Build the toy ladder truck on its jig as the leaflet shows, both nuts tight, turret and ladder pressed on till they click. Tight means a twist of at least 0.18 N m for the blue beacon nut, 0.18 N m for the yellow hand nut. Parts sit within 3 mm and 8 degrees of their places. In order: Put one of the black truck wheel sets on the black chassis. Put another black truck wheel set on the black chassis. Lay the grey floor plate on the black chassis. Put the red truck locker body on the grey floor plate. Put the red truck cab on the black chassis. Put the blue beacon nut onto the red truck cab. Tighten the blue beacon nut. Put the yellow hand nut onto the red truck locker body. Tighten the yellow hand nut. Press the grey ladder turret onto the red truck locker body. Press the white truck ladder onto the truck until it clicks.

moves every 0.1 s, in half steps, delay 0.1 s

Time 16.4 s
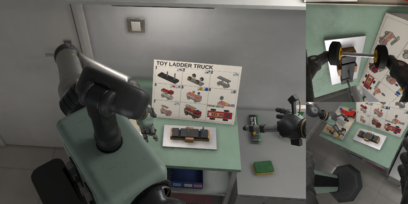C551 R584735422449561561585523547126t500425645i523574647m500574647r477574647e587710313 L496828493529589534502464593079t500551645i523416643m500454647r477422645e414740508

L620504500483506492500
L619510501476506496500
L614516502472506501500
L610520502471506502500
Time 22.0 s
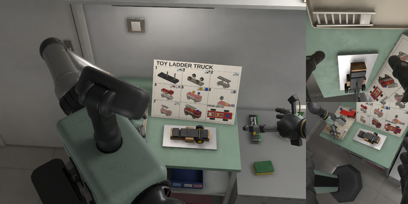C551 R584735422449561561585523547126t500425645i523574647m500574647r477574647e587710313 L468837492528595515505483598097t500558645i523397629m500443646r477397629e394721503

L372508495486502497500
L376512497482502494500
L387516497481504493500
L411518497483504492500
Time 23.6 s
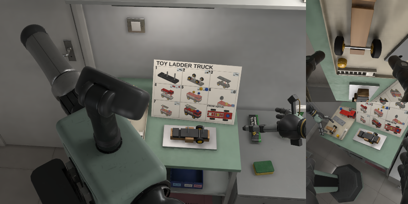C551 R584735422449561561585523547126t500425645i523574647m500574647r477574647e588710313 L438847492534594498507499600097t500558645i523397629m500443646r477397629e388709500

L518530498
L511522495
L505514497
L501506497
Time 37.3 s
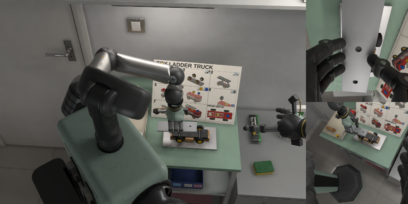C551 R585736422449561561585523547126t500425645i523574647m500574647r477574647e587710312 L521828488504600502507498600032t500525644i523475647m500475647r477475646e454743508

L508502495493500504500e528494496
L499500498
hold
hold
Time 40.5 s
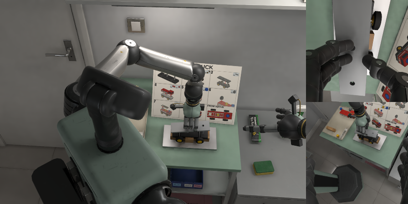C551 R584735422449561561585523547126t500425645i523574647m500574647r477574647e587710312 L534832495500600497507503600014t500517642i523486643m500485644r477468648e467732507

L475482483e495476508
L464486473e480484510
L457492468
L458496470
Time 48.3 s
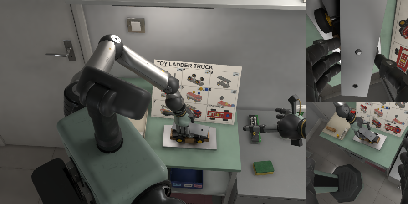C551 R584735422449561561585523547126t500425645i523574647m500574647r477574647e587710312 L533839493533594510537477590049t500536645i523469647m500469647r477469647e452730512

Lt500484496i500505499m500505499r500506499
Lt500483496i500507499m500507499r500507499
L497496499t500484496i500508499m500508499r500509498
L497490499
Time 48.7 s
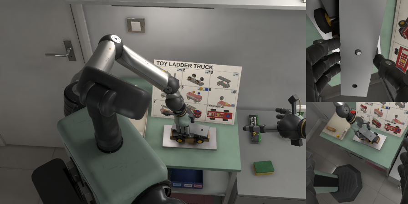C551 R584735422449561561585523547126t500425645i523574647m500574647r477574647e587710312 L533839494533594510537477590047t500533645i523468646m500468646r477468647e451730512

L499484498500498500500i500509498m500509498
L499482498498494504500
L501482502492488510500e527486498
L504484502490484514500
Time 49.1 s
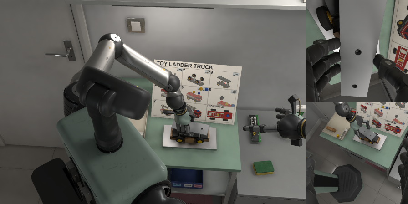C551 R584735422449561561585523547126t500425645i523574647m500574647r477574647e587710312 L533836494530595509533481592047t500533645i523469646m500469646r477469647e453728512

L504486502490480518500
L503486501489478521500
L503486501489478521500
L503486501491478520500
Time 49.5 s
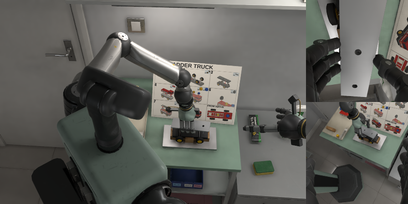C551 R584735422449561561585523547126t500425645i523574647m500574647r477574647e587710312 L534833494515599504521493598047t500533645i523469646m500469646r477469647e462727510

L501486502491478520500
L501488502493482516500
L500492500496488512500
L499494498498494508500
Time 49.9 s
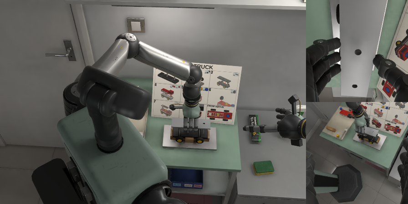C551 R584735422449561561585523547126t500425645i523574647m500574647r477574647e587710312 L534831494503600500508500600047t500533645i523469646m500469646r477469646e469726508

L499496498
hold
hold
hold
L498502501
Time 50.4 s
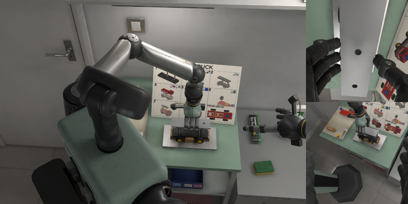C551 R584735422449561561585523547126t500425645i523574647m500574647r477574647e587710312 L535831494501600499507501600047t500533645i523469646m500469646r477469646e470726507

L498506501497498499500
L498510501
L498512501498500501500
L497510499
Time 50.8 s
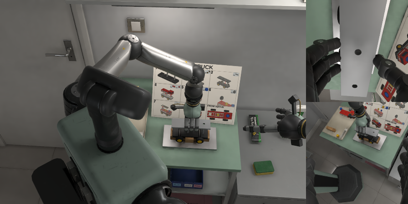C551 R584735422449561561585523547126t500425645i523574647m500574647r477574647e587710312 L535834495501600498506502600047t500533645i523469646m500469646r477469646e471727507

L497508499
L496506498
L498504497
hold
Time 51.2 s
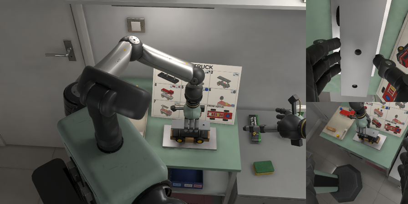C551 R584735422449561561585523547126t500425645i523574647m500574647r477574647e587710312 L535835495501600498506502600047t500533645i523469646m500469646r477469646e471728507

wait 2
L497500499
L497504499
L497512499
L499518498
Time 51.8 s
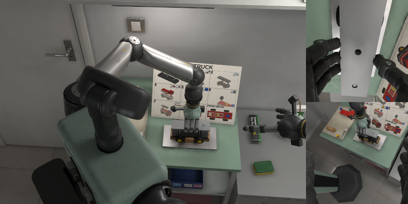C551 R584735422449561561585523547126t500425645i523574647m500574647r477574647e587710312 L535836495501600498507502600047t500533645i523469646m500469646r477469646e471729506

L498522501
L498526501
L499532498
L499534498
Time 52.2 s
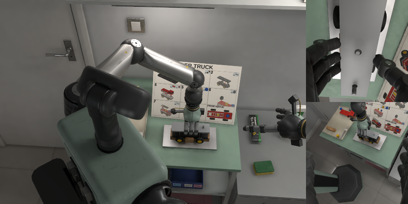C551 R584735422449561561585523547126t500425645i523574647m500574647r477574647e587710312 L535842495500600498506502600047t500533645i523469646m500469646r477469646e473733505

L499528498
L497522499
L497514499
L497508499
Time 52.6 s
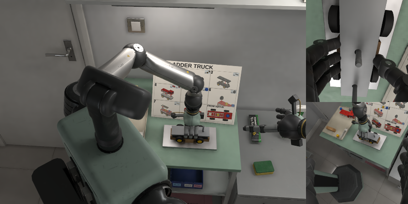C551 R584735422449561561585523547126t500425645i523574647m500574647r477574647e587710312 L535849495500600498506502600047t500533645i523469646m500469646r477469646e474736504

hold
hold
hold
Lt500492498i500504499m500504499r500504499
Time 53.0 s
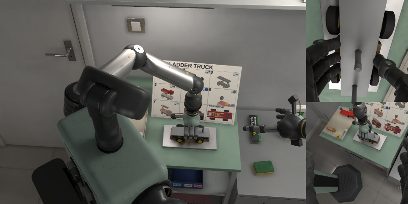C551 R584735422449561561585523547126t500425645i523574647m500574647r477574647e587710312 L535849495501600498507502600047t500533645i523469646m500469646r477469646e474736504

Lt500499500i500501500m500501500r500500501
Lt500501500i500499500m500499500r500499500
hold
Lt500501500i500499500m500499500r500499500
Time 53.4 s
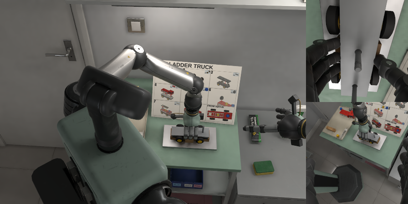C551 R584735422449561561585523547126t500425645i523574647m500574647r477574647e587710312 L535849495501600498506502600050t500535645i523468646m500468646r477467647e474736504

Li500499500m500499500r500499500
Lt500505500i500495500m500495500r500495500
Lt500509500i500492500m500492500r500492500
Lt500507500
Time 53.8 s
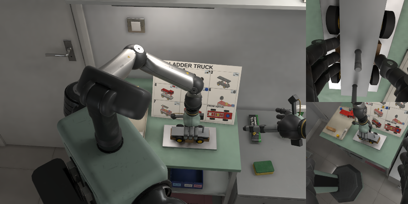C551 R584735422449561561585523547126t500425645i523574647m500574647r477574647e587710312 L535849495501600498506502600057t500539645i523464646m500464646r477464647e474736504

Lt500504500
hold
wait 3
L497492499t500499500i500501500m500501500r500501500
L497484499
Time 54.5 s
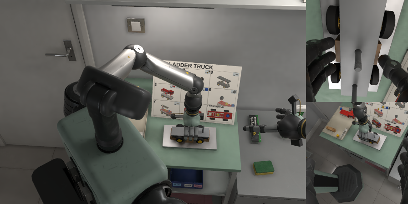C551 R584735422449561561585523547126t500425645i523574647m500574647r477574647e587710312 L535849495501600498506502600065t500542645i523459646m500459646r477459647e473736504

L494468501501500497500e498478508
L487452506504500495500e480470517
L469442515513502490500e451466528
L447444524523502484500
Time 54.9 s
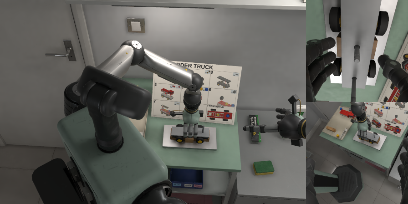C551 R584735422449561561585523547126t500425645i523574647m500574647r477574647e587710312 L533841496504600501507499600064t500542645i523460646m500460646r477460647e467729508

L422454537534502474500
L404464546541504467500
L391474552540504470500
L387482554536502478500
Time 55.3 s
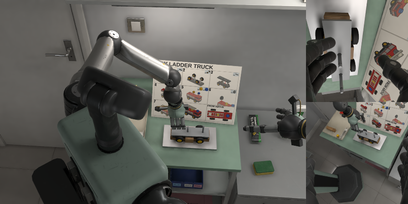C551 R584735422449561561585523547126t500425645i523574647m500574647r477574647e587710312 L516832505523594526506472596064t500542645i523460646m500460646r477460647e437725514

L388490558528500492500
L389494560521500503500
L392498560514500510500
L390500562508500516500
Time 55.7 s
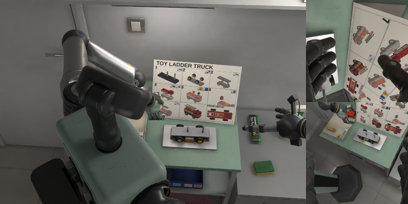C551 R584735422449561561585523547126t500425645i523574647m500574647r477574647e587710313 L491829519526586544505453588064t500542645i523460646m500460646r477460647e410722510

L392504560496500519500
L393510559483500518500
L396514560469502519500
L397518562458502519500
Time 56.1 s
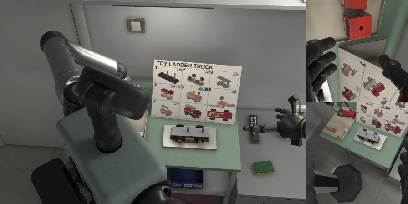C551 R584735422449561561585523547126t500425645i523574647m500574647r477574647e587710313 L467831532514592538512461591064t500542645i523460646m500460646r477460647e396718504

L411526553455502519500
L427532545458502516500
L451534531469500510500
L470532516481500507500
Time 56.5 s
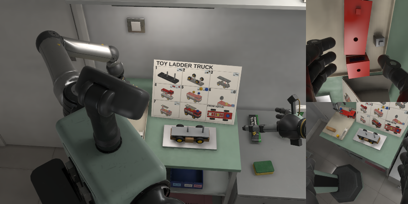C551 R584735422449561561585523547126t500425645i523574647m500574647r477574647e587710313 L448838543503600507517492598064t500542645i523460646m500460646r477460647e400719506

L483526503492500505500e537506517
L494518499
L499506498
hold
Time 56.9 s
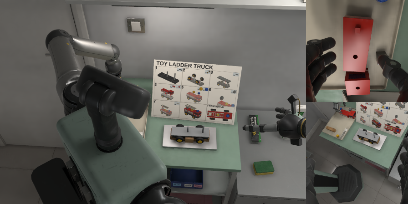C551 R584735422449561561585523547126t500425645i523574647m500574647r477574647e587710312 L446844545501600501517499599064t500542645i523460646m500460646r477460647e405720508

hold
hold
hold
L501498497
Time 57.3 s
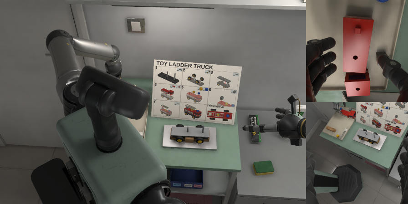C551 R584735422449561561585523547126t500425645i523574647m500574647r477574647e587710313 L445844545501600501517499599064t500542645i523460646m500460646r477460647e405720508

L502498496
hold
L501496497
hold
hold
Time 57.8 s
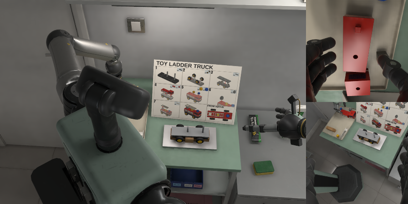C551 R584735422449561561585523547126t500425645i523574647m500574647r477574647e587710313 L446844544501600501517499599064t500542645i523460646m500460646r477460647e405720508

L500506496
L500516496
L504528495499500498500
L507536496
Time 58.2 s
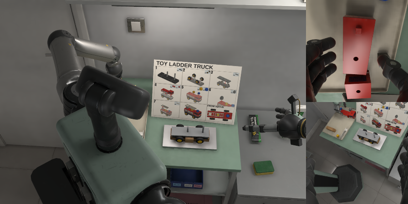C551 R584735422449561561585523547126t500425645i523574647m500574647r477574647e587710313 L446848544501600500517499599064t500542645i523460646m500460646r477460647e407721509

L504534495
L502528496
L502516496
L501508497
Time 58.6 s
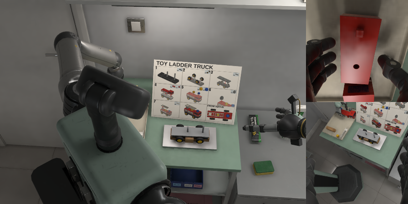C551 R584735422449561561585523547126t500425645i523574647m500574647r477574647e587710313 L447854544501600500517500599064t500542645i523460646m500460646r477460647e411724510

hold
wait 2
Lt500496500i500503500m500503500r500504500
Lt500495500i500505500m500505500r500505500
Lt500495500i500505500r500505500
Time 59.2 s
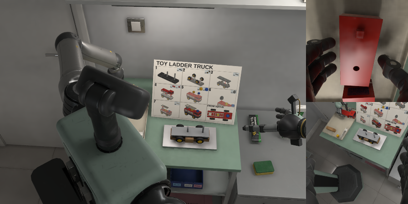C551 R584735422449561561585523547126t500425645i523574647m500574647r477574647e587710313 L447855544501600500517499599061t500540645i523461646m500461646r477462647e412725510

L500498496t500495500i500505500m500505500r500505500
Lt500495500i500505500m500505500r500505500
Lt500495500i500505500m500505500r500505500
Lt500495500i500505500m500505500r500505500
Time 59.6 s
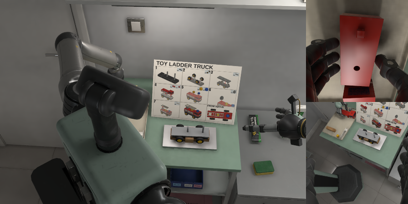C551 R584735422449561561585523547126t500425645i523574647m500574647r477574647e587710313 L447855544501600500517499599051t500535645i523467647m500467647r477467647e412725510

Lt500500499i500501500m500501500r500501500
Lt500492498i500503499m500503499r500504499
Lt500485497i500506499m500506499r500507499
Lt500478495i500510498m500510498r500510498
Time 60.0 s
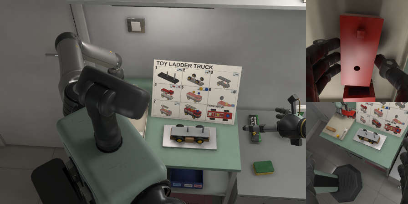C551 R584735422449561561585523547126t500425645i523574647m500574647r477574647e587710313 L447855544501600500517499599047t500534645i523468646m500468646r477469647e412725510

Lt500480495r500510498
L499494498t500480495i500511498m500511498r500512497
L499488498
L499476498
L499458498
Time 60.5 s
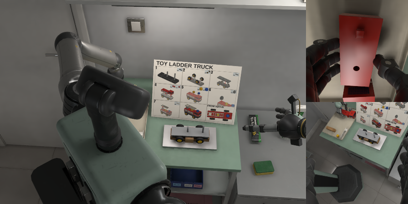C551 R584735422449561561585523547126t500425645i523574647m500574647r477574647e587710313 L447853544501600500517499599046t500533645i523469646m500469646r477469647e410724510

L504438495504502500500
L511422488508500497500
L526418477516500495500
L544418465530498491500
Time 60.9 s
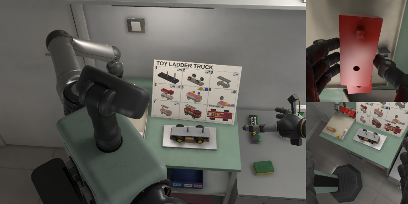C551 R584735422449561561585523547126t500425645i523574647m500574647r477574647e587710312 L449839543503600505517495598046t500533645i523469646m500469646r477469647e399718506

L565424453539498487500
L582430442546498483500
L592440436544498480500
L598448434532498480500
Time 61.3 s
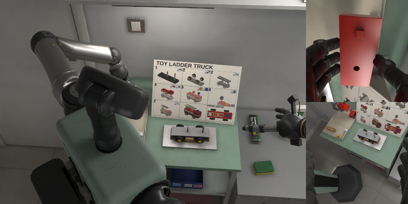C551 R584735422449561561585523547126t500425645i523574647m500574647r477574647e587710313 L464824533513593534513464592046t500533645i523469646m500469646r477469647e393716503

L603456434519498481500
L604466436506500482500
L602474437495500484500e595502535
L601478435486500490500e610494537
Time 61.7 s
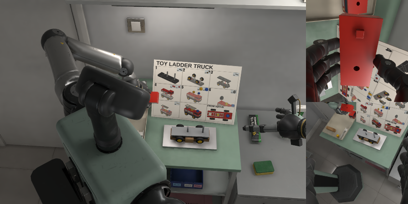C551 R584735422449561561585523547126t500425645i523574647m500574647r477574647e588710313 L487815519524586544506453588046t500533645i523469646m500469646r477469647e408718510

L602484437478498499500
L600498438470498512500
L599508443463496520500
L595518448457496529500
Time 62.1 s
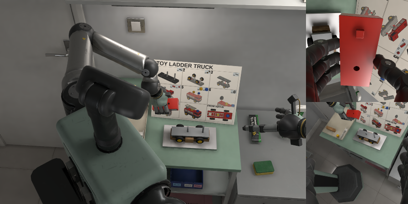C551 R584735422449561561585523547126t500425645i523574647m500574647r477574647e587710313 L510814505522594527506471596046t500533645i523469646m500469646r477469647e438717515

L579528456461496529500
L559538463470498523500e609516479
L532546475481500514500e571518482
L513548490490500506500
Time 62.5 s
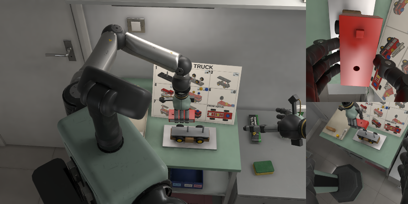C551 R585735422449561561585523547126t500425645i523574647m500574647r477574647e587710312 L526822496503600502507498600046t500533645i523469646m500469646r477469647e461720511

L502540496
L497528499
L497514499
L499506498
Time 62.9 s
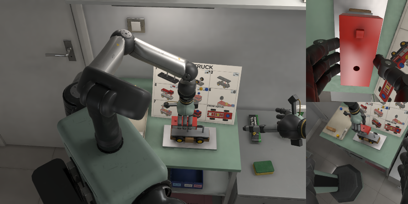C551 R584735422449561561585523547126t500425645i523574647m500574647r477574647e587710312 L527830495501600499506501600046t500533645i523469646m500469646r477469647e464724510

hold
hold
hold
hold
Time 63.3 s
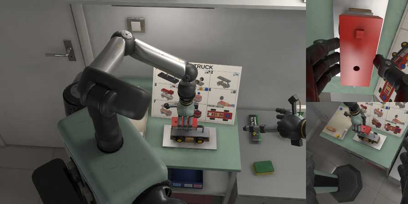C551 R584735422449561561585523547126t500425645i523574647m500574647r477574647e587710312 L527830495501600499507501600046t500533645i523469646m500469646r477469647e464724510

hold
L496498500
hold
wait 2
L499502498
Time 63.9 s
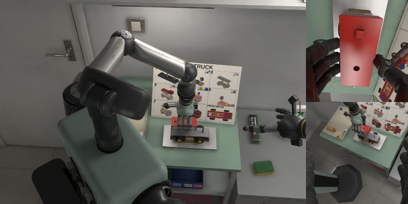C551 R584735422449561561585523547126t500425645i523574647m500574647r477574647e587710312 L527830495501600499507501600046t500533645i523469646m500469646r477469647e463724510

L502506499
L502510499499500498500
L502512499
L500514500
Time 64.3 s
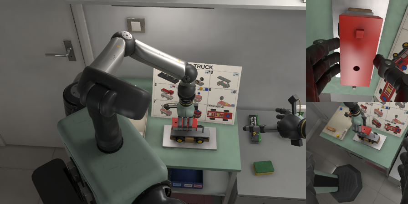C551 R584735422449561561585523547126t500425645i523574647m500574647r477574647e587710312 L528833495502600499507501600046t500533645i523469646m500469646r477469647e464725510

L499512498500502500500
L499508498
L499504498
hold
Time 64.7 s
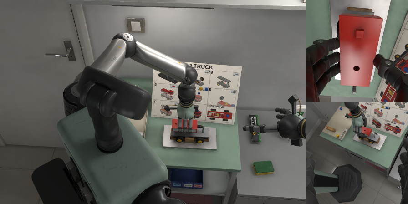C551 R584735422449561561585523547126t500425645i523574647m500574647r477574647e587710312 L528835495501600498507501600046t500533645i523469646m500469646r477469647e465726509

hold
hold
L497502499
L497510499
L497520499
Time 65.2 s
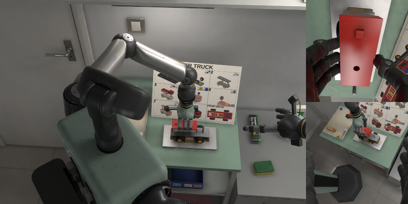C551 R584735422449561561585523547126t500425645i523574647m500574647r477574647e587710312 L528836495502600499507501600046t500533645i523469646m500469646r477469647e465727509

L499524498
L499524498498500501500
L499522498
L499514498
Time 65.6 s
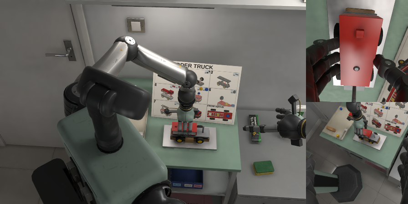C551 R584735422449561561585523547126t500425645i523574647m500574647r477574647e587710312 L528842495501600498507502600046t500533645i523469646m500469646r477469647e466730508

L497506499
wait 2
Lt500490498i500506499m500505499r500506499
Lt500499500i500501500m500501500r500501500
Lt500501500i500499500m500499500r500499500
hold
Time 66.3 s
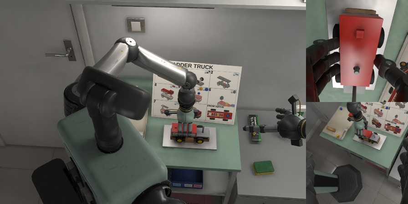C551 R584735422449561561585523547126t500425645i523574647m500574647r477574647e587710312 L528843495501600498507502600050t500535645i523467647m500467646r477467647e466731508

Lt500501500i500499500m500499500r500499500
Li500499500m500499500r500499500
Lt500505500i500495500m500495500r500495500
Lt500509500i500492500m500492500r500492500
Lt500508500
Lt500505500
Lt500501500
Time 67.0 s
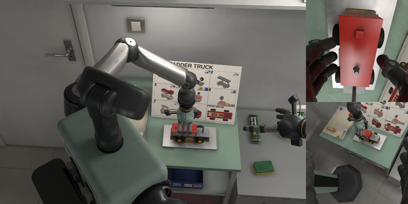C551 R584735422449561561585523547126t500425645i523574647m500574647r477574647e587710312 L528843495501600498507502600065t500543645i523459647m500459646r477459647e466731508

hold
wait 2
L499492498t500497500i500503500m500503500r500503500
L499484498t500494500
L497466499t500499500i500501500m500501500r500501500
